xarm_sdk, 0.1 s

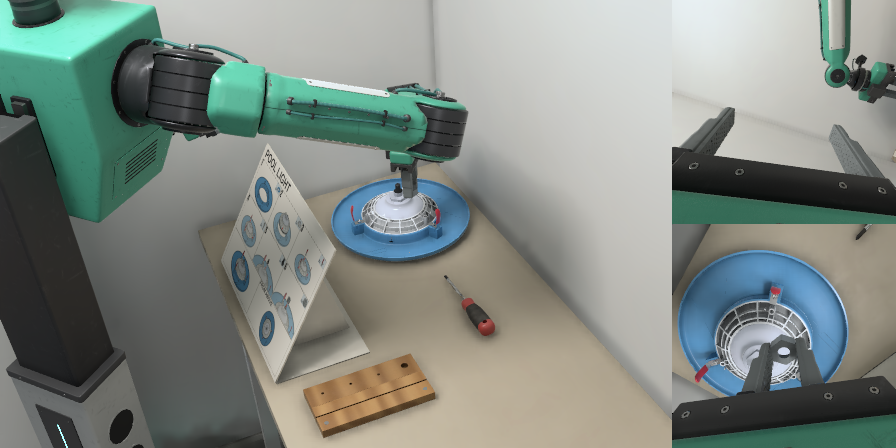R 590 -358 131, 0 -1 -100, -99 -17 1, 27. L 412 -59 407, 57 -78 27, 14 -23 -96, 110. Base. Camera -864 -1083 1202, 69 44 -58, 47 -88 -10
right.set_servo_cartesian([589.6, -358.0, 130.7, 179.7, -0.3, -80.5])
right.set_gripper_position(205)
left.set_servo_cartesian([412.3, -59.3, 406.8, -74.6, -1.1, -144.0])
left.set_gripper_position(850)
base.move(0.0, 0.0, 0.0)

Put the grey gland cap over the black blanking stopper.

right.set_servo_cartesian([614.6, -324.4, 135.7, 179.7, -0.2, -56.8])
right.set_gripper_position(0)
left.set_servo_cartesian([412.4, -59.3, 406.8, -74.6, -1.1, -144.0])
